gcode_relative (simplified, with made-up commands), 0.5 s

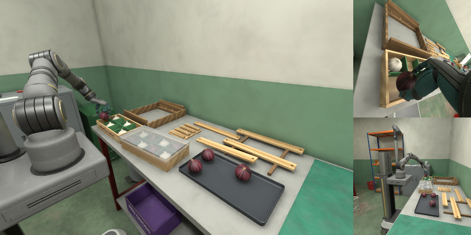R 354 410 849, -3 3 -100, 73 -68 -4, 33, tips 13 8 104, 13 70 106, 5 37 53. Base. Camera 43 -596 1204, 62 69 -38, 73 -68 -4

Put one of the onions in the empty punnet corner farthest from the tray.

G91 G1 X0.3 Y-1.2 Z-33.6 A0.4 B0.2 C-0.1 S18.2
M100 (thumb) -0.9 -5.6 1.0
M100 (index) -0.1 5.9 0.9
M100 (middle) 0.0 0.5 1.3
